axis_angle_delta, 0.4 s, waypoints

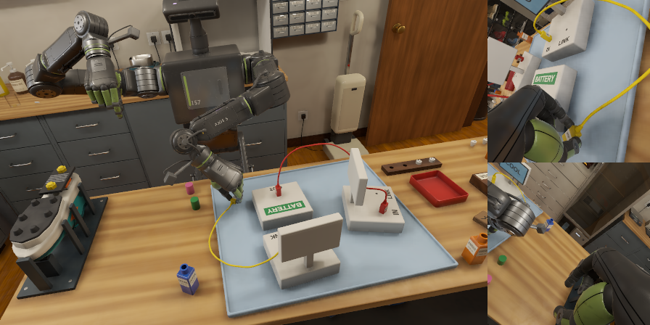R 356 -234 301, 0 1 -100, 99 14 0, 17, tips 15 24 124, 15 69 125, 7 44 74, -10 40 66, -21 39 59. L 489 35 43, -22 18 -96, -62 -78 0, 4, tips 15 -34 123, 16 -61 124, 7 -45 63, -10 -42 56, -22 -42 51. Base. Camera 1132 32 612, -82 6 -57, 13 99 -9

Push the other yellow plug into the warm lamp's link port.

right position: 0.0 0.1 0.0; rotation: -0.69 -0.64 -0.34 0.1; gripper: 1.7; thumb: 0.0 0.0 0.0; index: 0.0 0.0 0.0; middle: 0.0 0.0 0.0; ring: 0.0 0.0 0.0; little: 0.0 0.0 0.0
left position: 2.8 0.1 2.4; rotation: -0.44 -0.44 -0.78 22.7; gripper: 0.0; thumb: 0.1 -0.5 -0.1; index: 0.0 0.4 -0.1; middle: 0.0 0.0 0.1; ring: 0.0 -0.1 -0.1; little: 0.0 0.0 0.0
base: 0.0 0.0 0.0
